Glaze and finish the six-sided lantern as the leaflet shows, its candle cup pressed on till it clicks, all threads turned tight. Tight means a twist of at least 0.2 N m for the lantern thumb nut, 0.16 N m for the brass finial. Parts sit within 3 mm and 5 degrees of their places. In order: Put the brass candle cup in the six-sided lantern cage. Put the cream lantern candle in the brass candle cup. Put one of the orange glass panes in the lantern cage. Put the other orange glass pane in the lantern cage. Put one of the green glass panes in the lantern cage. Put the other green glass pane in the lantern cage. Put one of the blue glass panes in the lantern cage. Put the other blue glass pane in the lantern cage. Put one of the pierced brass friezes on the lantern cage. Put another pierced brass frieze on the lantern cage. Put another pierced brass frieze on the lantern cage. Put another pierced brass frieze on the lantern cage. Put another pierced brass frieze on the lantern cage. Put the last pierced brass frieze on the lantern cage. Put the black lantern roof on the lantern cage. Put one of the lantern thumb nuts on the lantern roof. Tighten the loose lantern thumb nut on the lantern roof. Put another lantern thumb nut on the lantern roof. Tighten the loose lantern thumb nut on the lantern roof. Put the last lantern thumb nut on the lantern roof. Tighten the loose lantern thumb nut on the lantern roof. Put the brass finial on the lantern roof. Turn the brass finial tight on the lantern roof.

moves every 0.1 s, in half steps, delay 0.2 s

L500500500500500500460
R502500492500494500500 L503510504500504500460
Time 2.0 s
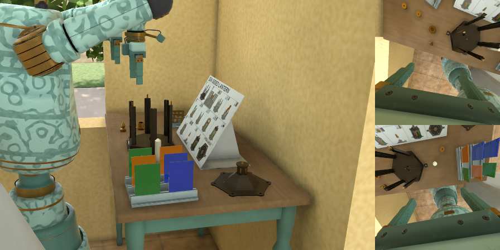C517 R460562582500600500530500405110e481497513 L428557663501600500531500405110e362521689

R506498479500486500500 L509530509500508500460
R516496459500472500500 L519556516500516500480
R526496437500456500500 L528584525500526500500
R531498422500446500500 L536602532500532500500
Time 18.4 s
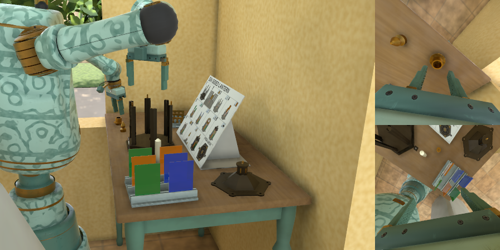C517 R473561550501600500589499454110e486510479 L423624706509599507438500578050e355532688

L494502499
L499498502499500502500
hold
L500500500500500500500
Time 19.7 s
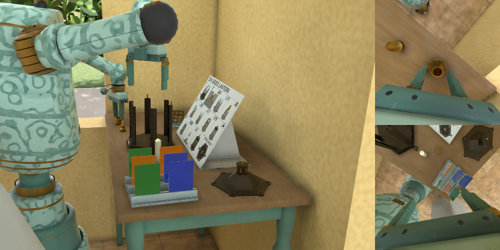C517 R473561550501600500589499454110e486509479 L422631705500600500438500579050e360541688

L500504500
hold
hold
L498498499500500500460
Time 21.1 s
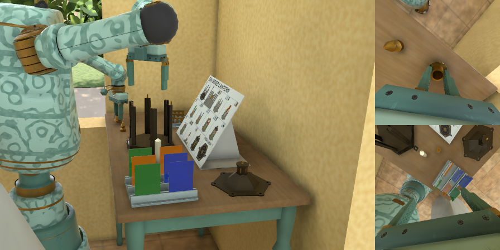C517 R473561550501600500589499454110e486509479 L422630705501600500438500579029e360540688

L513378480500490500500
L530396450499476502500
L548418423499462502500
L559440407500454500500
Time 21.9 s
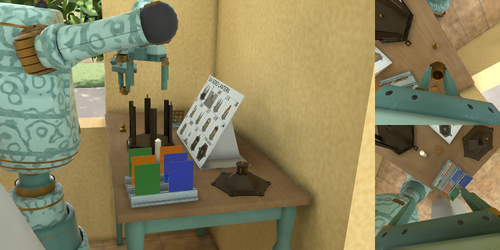C517 R473561550501600500589499454110e486509479 L435591685501600501415500553029e362535689

L565456394500448500500
L567454395500448500500
L566454397498448499500
L563456398498448499500
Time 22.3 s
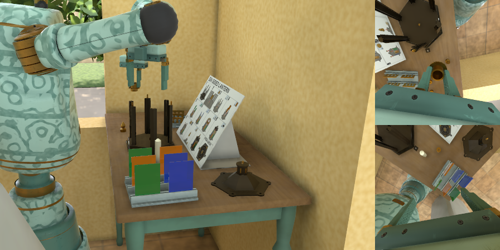C517 R473561550501600500589499454110e486509479 L449582662500600501401500517029e383544688

L562462397499446497500
L551500414499444497500
L536548438498448499500
L519592467498466499500
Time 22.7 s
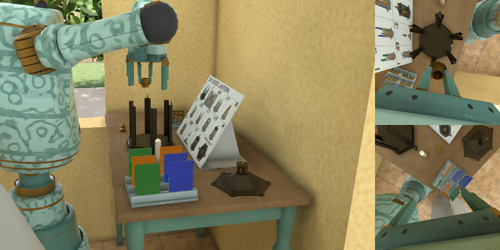C517 R473561550501600500589499454110e486509479 L462573640500600501402501479029e407538682

L505616489
L498626499e477594488
L497618501e473588486
L497592501e478564486
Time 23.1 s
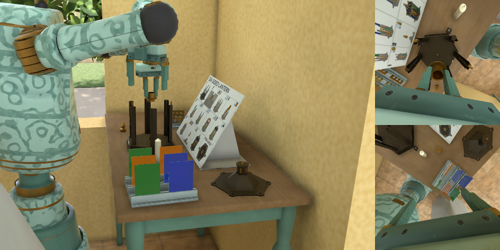C517 R473561550501600500589499454110e486509479 L468589632500600501411500455029e413547677

L496560503e482540491
L496530503
hold
hold
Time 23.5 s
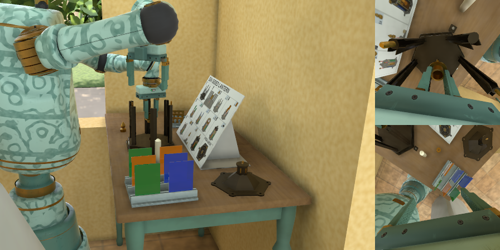C517 R473561550501600500589499454110e486509479 L468609632500600501410501455029e409561675

hold
hold
Le504476509
L498500499e510452516
Le513440518
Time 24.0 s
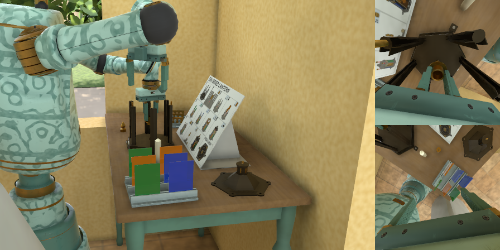C517 R473561550501600500589499454110e486510479 L468610632501600501410501455029e409562674

Le515440514
Le514440512
Le514438507
L498498499e516438504
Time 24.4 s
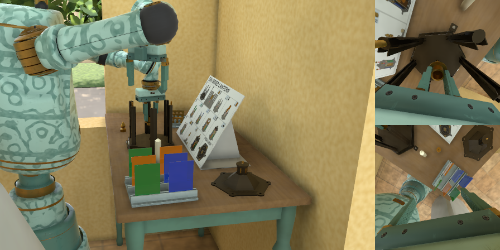C517 R473561550501600500589499454110e486510479 L468610632501600501410501455029e412551678

Le518440500
L498498499499500502500e517442497
Le516442495
Le512458495
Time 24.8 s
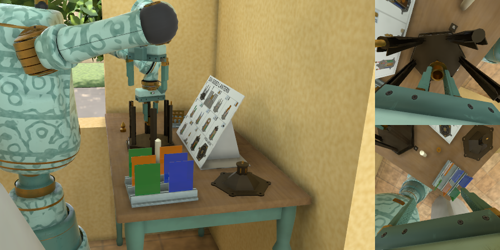C517 R473561550501600500589499454110e486510479 L468610632501600501411501455029e415538678

hold
hold
hold
L499516502
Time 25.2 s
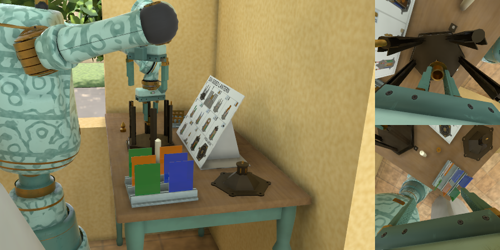C517 R473561550501600500589499454110e486510479 L468610632501600500411501455029e418530677

L498532504498500499500
L498544504
L498548504
L497544501
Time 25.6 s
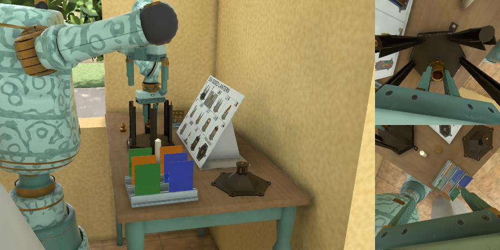C517 R473561550501600500589499454110e486510479 L468614632500600500411500455029e418532677

L498536499
L498522499
L500512500
L500508500
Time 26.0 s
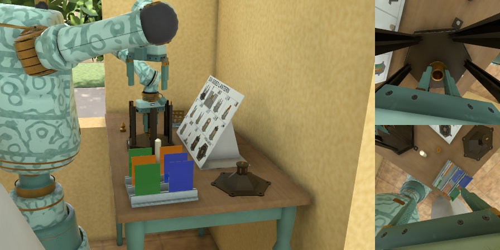C517 R473561550501600500589499454110e486510479 L468623633501600500411500455029e418537676

L500508500
hold
L498500499
hold
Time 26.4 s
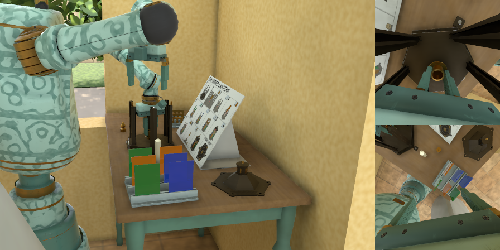C517 R473561550501600500589499454110e486510479 L468626633501600500411501455029e418539676

hold
L498504499
L498510499
L498512499
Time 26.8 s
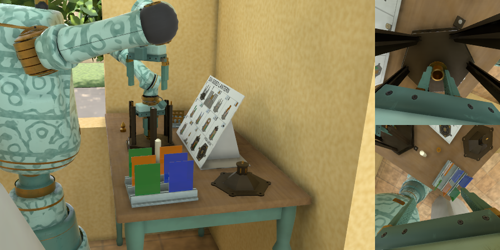C517 R473561550501600500589499454110e486510479 L468626633501600500411501455029e418539676

L498512499
L498518499
L498522499
hold
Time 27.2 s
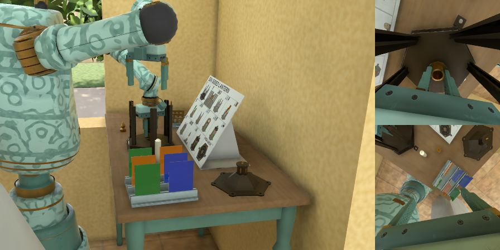C517 R473561550501600500589499454110e486510479 L468627633501600500411501455029e419540676

L497520501
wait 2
L497512501
L497506501
L497502501
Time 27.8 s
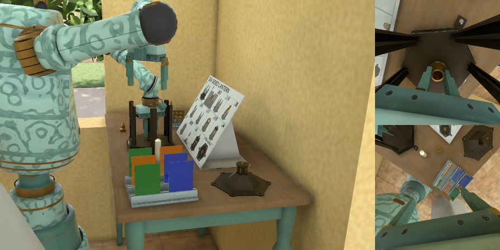C517 R473561550501600500589499454110e486510479 L468628633501600500411501455029e419540676

L497496501
hold
hold
hold
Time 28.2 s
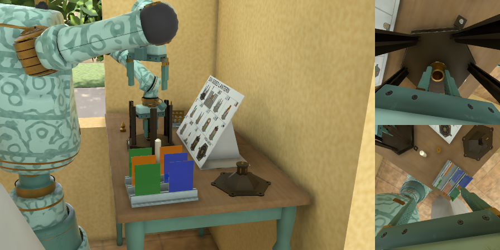C517 R473561550501600500589499454110e486510479 L468628633501600500411501455029e418540676

L498498499500500500500
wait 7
L498498499500500500514
hold
hold
L500500500
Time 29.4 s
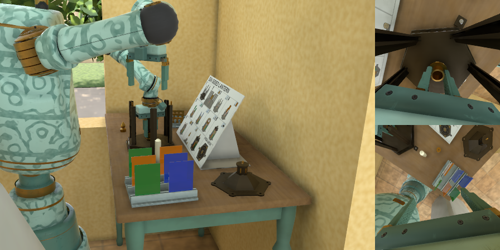C517 R473561550501600500589499454110e486510479 L468628633501600500411501455031e418540676

L500496500
L500478500
L499454502
L499424502
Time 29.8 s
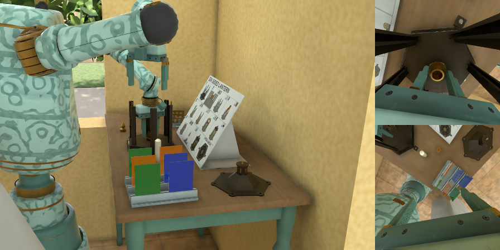C517 R473561550501600500589499454110e486510479 L468627633501600500411501455043e418540676

L500400500
L500386500
L500382500
L500378500
